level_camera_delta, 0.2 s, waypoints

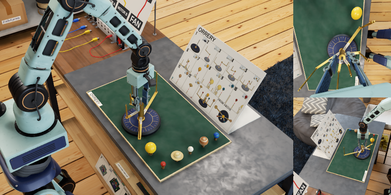R -17 1117 1180, 1 100 0, -67 0 -74, 38. Base. Camera 1242, 0 68 74, 100 -1 0

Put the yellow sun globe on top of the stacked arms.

R500475500500502500503 B500500500
